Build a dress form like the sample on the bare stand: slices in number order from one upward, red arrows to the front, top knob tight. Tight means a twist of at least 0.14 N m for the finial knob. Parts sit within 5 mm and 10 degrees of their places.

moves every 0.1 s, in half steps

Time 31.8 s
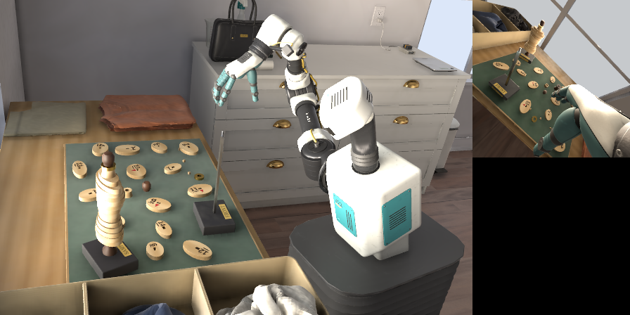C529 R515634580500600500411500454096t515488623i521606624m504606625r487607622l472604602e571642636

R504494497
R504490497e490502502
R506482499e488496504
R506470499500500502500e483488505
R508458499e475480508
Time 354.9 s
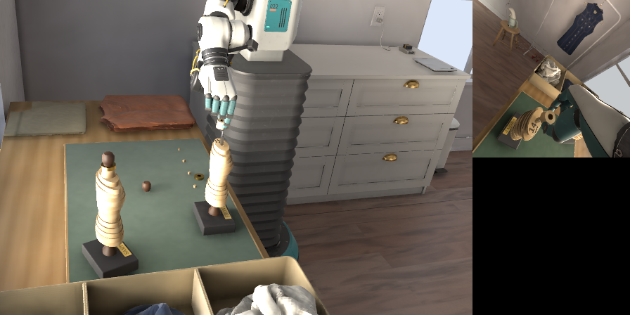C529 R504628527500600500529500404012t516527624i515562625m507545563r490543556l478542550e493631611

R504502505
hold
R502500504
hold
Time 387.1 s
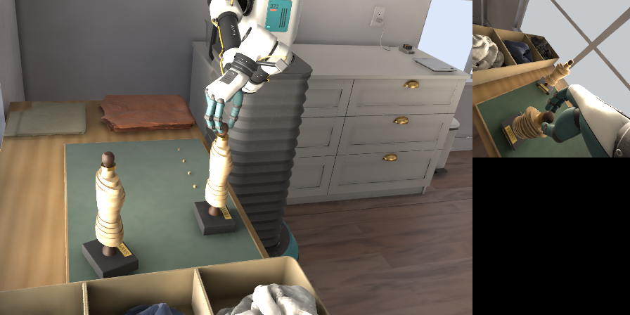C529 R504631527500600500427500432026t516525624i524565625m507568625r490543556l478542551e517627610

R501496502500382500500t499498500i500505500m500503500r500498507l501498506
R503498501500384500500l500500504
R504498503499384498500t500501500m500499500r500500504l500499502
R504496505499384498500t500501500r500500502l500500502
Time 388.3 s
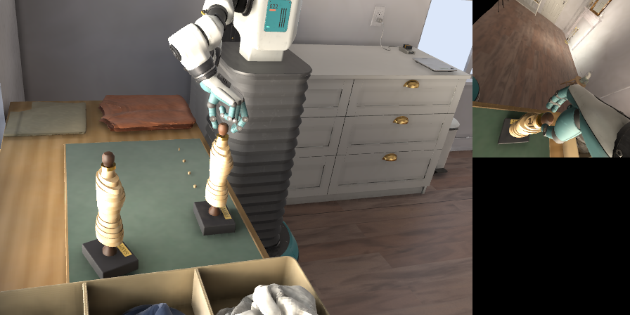C529 R505631528500600501599500487032t515523624i523570625m507570625r490540566l478539559e488612600

hold
R500496504
hold
Rt500505500i500496500m500495500
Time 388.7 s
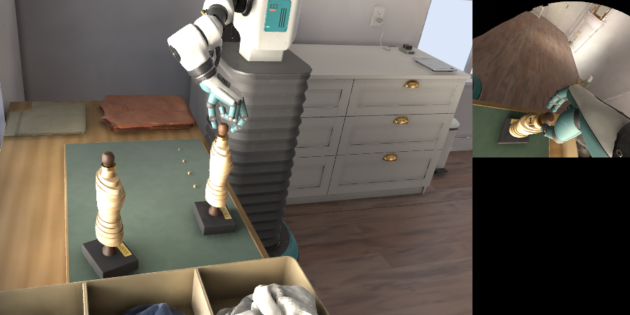C529 R505631528501600500600500491031t515524624i523570625m507570625r490540566l478539560e488611600

hold
Rt500505500i500496500m500495500
Rt500500499i500496500m500494500
R502496504500502500500t500499500i500496501m500495500
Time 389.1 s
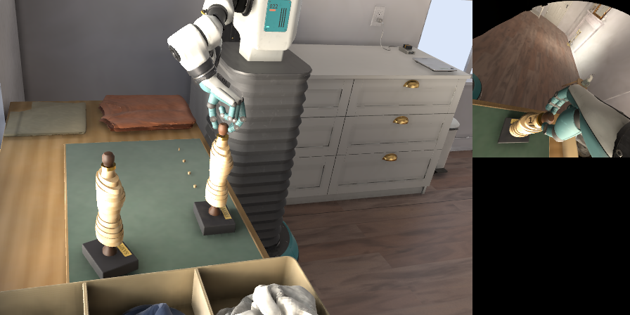C529 R505631528500600500600500491023t515525625i523565625m507563626r490540566l478539560e488611600

Ri500496500m500494500
Ri500495500m500500499
R502496504i500494500
R502496504500510500500i500495500
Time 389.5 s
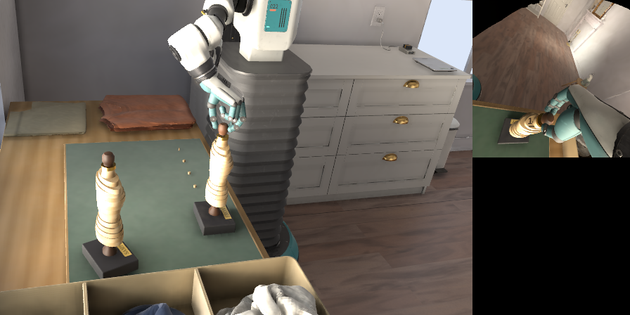C529 R505631528500600500599500490022t515524625i524560626m507562625r490540566l478539560e488611600

R501498502500540500500t500505499i500499499m499499500
R499498503499568503500t501512497i499496498m499495499r500500498l501501499
R499498503499584503500t502517496i499494497m499493498r500500497l501501497
R501496502500586500500t502519495i498492497m500491497
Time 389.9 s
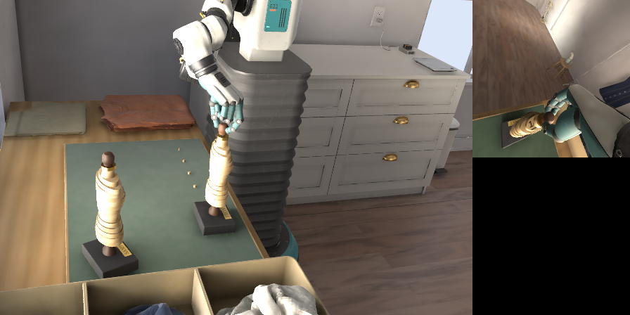C529 R505631528500600500585501448018t515527624i524560625m506562625r490540564l479540558e485621605

R503496501499588498500t502520495i498490497m500490496r500500497l501500497
R503496501500586500500t502522493i498489496m500489495r500500497l501500498
R501496502500586500500t502523492l500500498
R501496502500586500500t503525491i498488495m499487494r500500497l500500498
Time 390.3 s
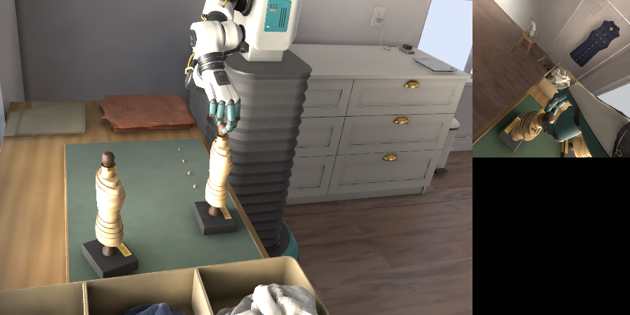C529 R505631528501600500542500409017t515528624i524559625m507562625r490540561l479540555e489630611

R501496502500588500500t503521493i498490496m499489495l500500498
R501496502501586502500t502517495i498492497m499491496r500501497l500501498
R499496503501586502500t502521493i498490496m499489495l500501498
R499496503501586502500t503524492i497489496m499488495r500501498l500501498
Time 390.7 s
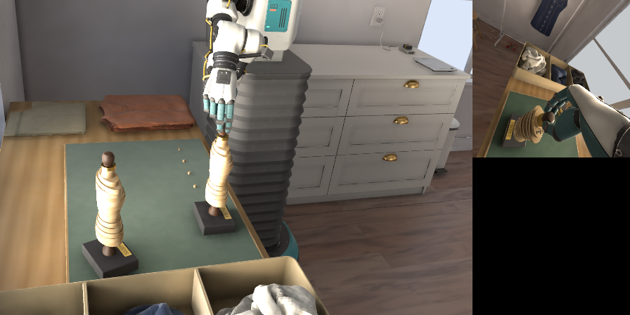C529 R505631527501600500485500401017t515529624i524559625m506562625r490541558l478541552e503633613

R499496503500588500500t503525491i497488495m500487494r500501498
R499496503500588500500t503524492i497488496l500501499
R500496504501586502500t503523492i498489496m500488495r500501499
R500496504501586502500t502521493m499489495r500502499
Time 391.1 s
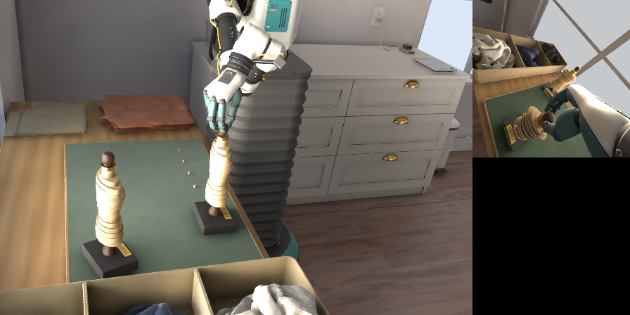C529 R504631527501600499433500426017t515529624i524560625m506562625r490542556l478542551e515630611

R500496504501586502500t502518494i499491497m499490496
R500494504500586500500t502521493i498489496m500489495
R500494504500574500500t502524491i498488495m500487494
R502494504500544500500
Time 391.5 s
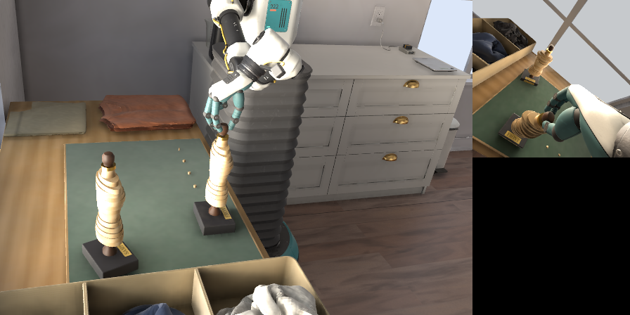C529 R504631527500600499405500470017t515529624i524559625m507562625r490543556l478542551e521621607

R502494504t502519494i498490497m499490496
Rt502517495i498492497
hold
Rt501515496i498493498m500492497
R502496504t500506499i499497499m500497499
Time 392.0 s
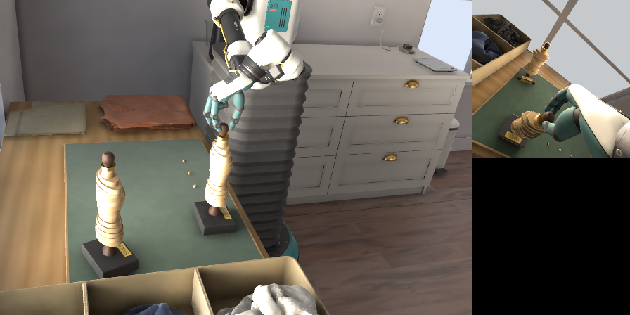C529 R504631527500600499404500473018t515528624i524560625m506563626r490543556l478542551e521619606

R502496504502496499500t500499500i500501500m500501500
R502498504503464501500t500497500i500502500m500503500
R502498504502422499500t500496500i500504500m500504500
R502498504500394500500t500494500i500510500m500507500r500499504l501498502
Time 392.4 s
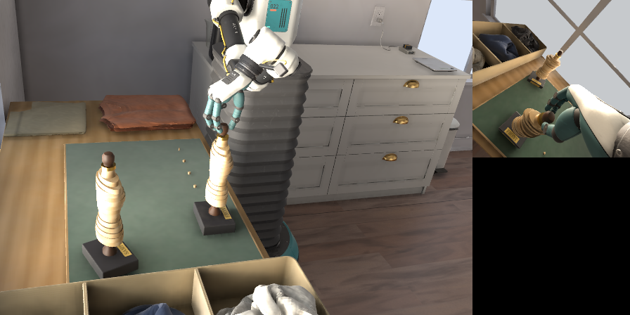C529 R504631527501600500413501451024t515526624i524563626m506566626r490543556l478542551e520623608

R501496502500384500500t500497500i500510500m500505500l501498503
R501496502498384501500t500499500i500506500r500498507l501498506
R503496501500382500500t500501500i499500500l500500504
R504496503499384498500r499500503l500500503
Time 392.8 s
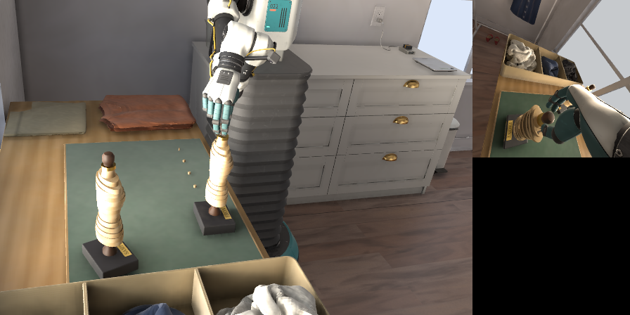C529 R505631527500600501482501402033t515523624i524571626m506570626r490541563l479540557e508632612

R504496503499382498500m500499500r500500502l500500502
R503496505499382498500r500500502
R503496505500384500500l500500502
R503496505501384497500r500500502
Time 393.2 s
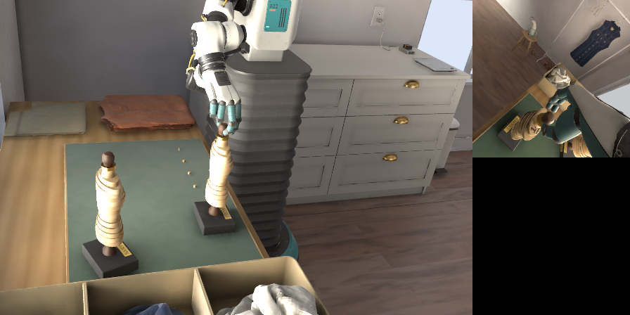C529 R505631527499600500549501413031t515523624i523570626m506570626r490541565l478539558e490630611

R502496504501382497500r500499501
R500496504501388497500
R500494504499392498500
R503494505499418498500
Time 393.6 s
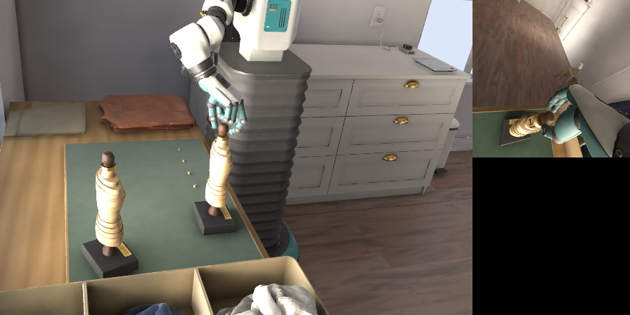C529 R505631528500600500598500479031t515523624i523570626m506570626r490540566l478540559e486616603

R503494505499456498500
R503496505500486500500
R500496504
hold
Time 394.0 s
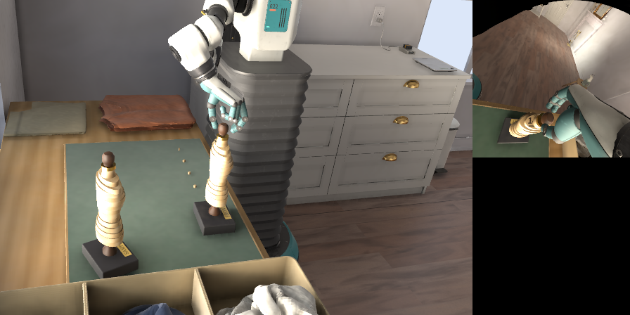C529 R505631528500600500600500491031t515523624i523570626m506570626r490540566l478540559e488611600

Rt500505500i500494500m500494500
hold
R502496504500502500500t500505500i500494500m500494500
Rt500499500i500494500m500494500
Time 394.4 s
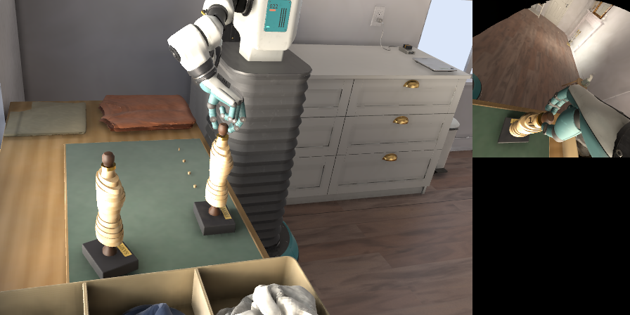C529 R505631528500600500600500490023t515526625i523564626m506564626r490540566l478540559e488611600

Ri500494500m500494500
Ri500494499m500499499
Rt500503500i500498500m500498499
Rt501513497i499495498m500494497r500500499l501500499
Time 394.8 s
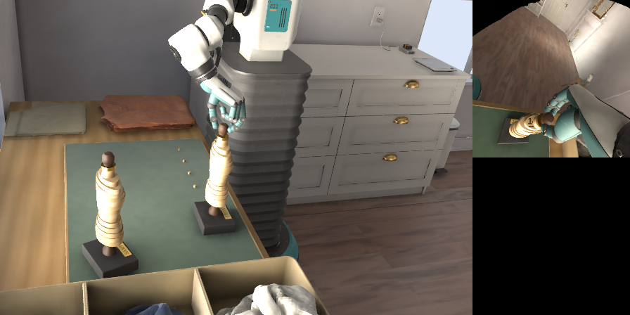C529 R505631528500600500599500490022t515523625i524559626m506561626r490540566l478540559e488611600

R499496503500508500500t501521495i499492497m499490496r500500497l501500497
R501498502501534502500t501518495m499491496
R501496502499564503500t501519495i499491497m499490496r500500497
R501496502498582501500t502520494r500500497l500500498
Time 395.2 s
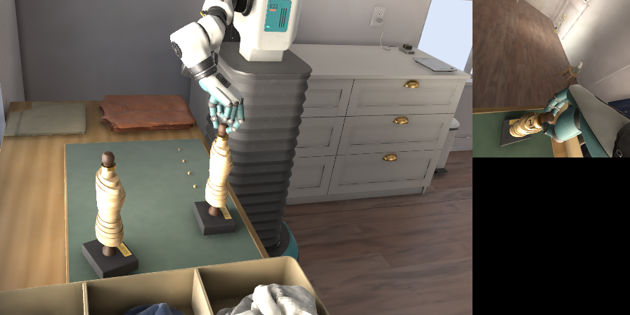C529 R505631528499600501595501470018t515526624i524559625m506560625r490540563l479540556e486617603

R501496502500586500500l501500498
R501496502500586500500r500500497l501501498
R503496501500586500500t502522493i497490496m500488495r500500497l500501498
R501496502500586500500t502518495i498492497m500490496l500500498
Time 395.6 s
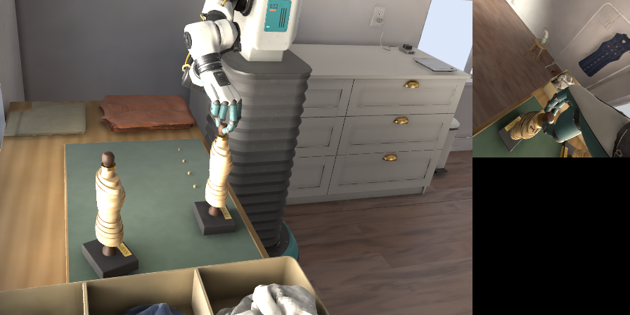C529 R505631527500600500557500418018t515527624i524559625m506560626r490540559l479541554e487628610

R501496502500586500500r500501497l500500498
R501498502500586500500t502521493i498490496m499489495l500501498
R502498504500586500500t502520494i498491497
R502496504501586502500t502522493i498490496r499501499
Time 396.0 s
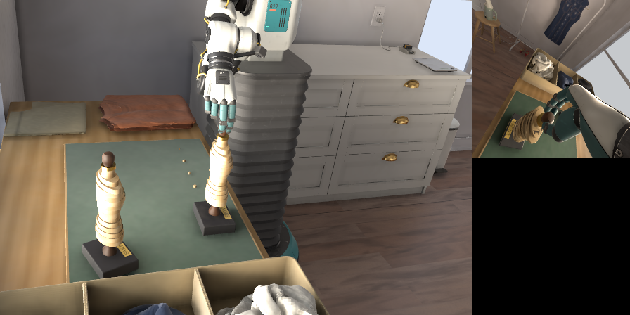C529 R505631527501600499502499400017t515527624i524559625m506561626r491541557l478541551e498633612

R502496504503588501500t503524492i497489496m500488494r499502499
R501496502502586499500t503526491i497488495m500487494
R502496504500586500500
R502496504501586502500
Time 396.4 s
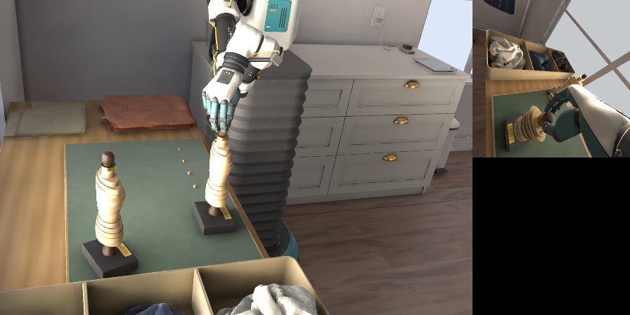C529 R504631527501600499446500416017t515528624i524559625m506561625r490542556l478541551e512632612

R502496504501586502500r500501500
R502496504503586501500
R502496504502586499500
R502496504500578500500
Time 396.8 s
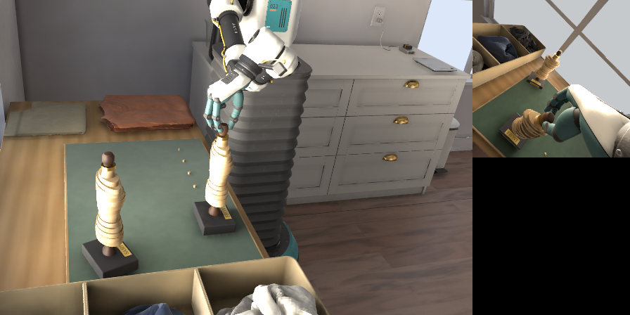C529 R504631527501600498409500459017t515528624i524559625m506561625r490543556l478541551e520624608

R503496505500550500500
R503496505500522500500
Rt503523493i498489496m499487495
Rt503525491i498488495m499486494
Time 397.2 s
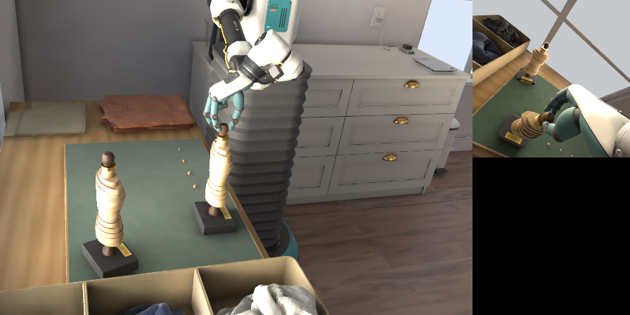C529 R504631527500600498404500474017t515528624i524559625m506561626r490543556l478541551e521619606

Rt503524492i498489496m499487494
R504496503503498501500t501512497i499495498m500494497
R504496503504498500500t500499500i499500500m501500500
R504496503506472499500t500497500i499502500m500502500
R503498501504430498500t500495500i499504500m500504500
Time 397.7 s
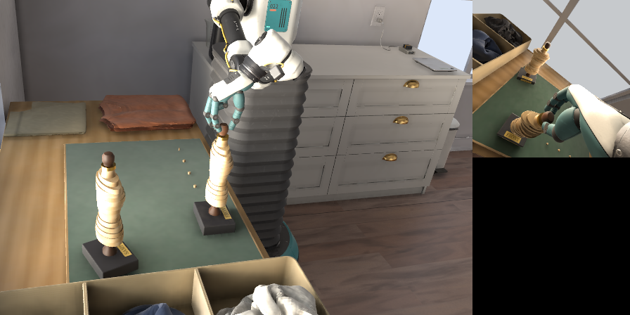C529 R504631527500600500405500468021t515526624i524561626m507563626r490543556l478541551e521619606

R504500503502396499500t500493500i500509500m500508500r500499502l500499502
R504498503500384500500t500497500i500510499m500508499r500497504l501497503
R501496502498382501500t501500500i500506500m500505499r500498506l500498505
R501496502497384499500t500502500m500501500r500499503l500499503
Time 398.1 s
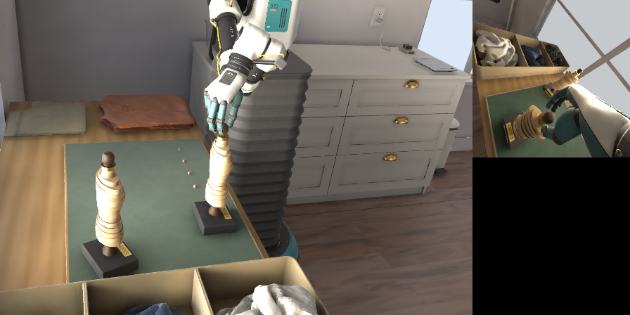C529 R505631527500600501451501413034t515522624i524570625m507571625r490540560l479539554e513630612

R502496504499384498500t500502500m500499500r500500502l500500502
R504496503500382500500i500499500r500500502l501500502
R504496505500382500500
R503496505499382498500r500500502
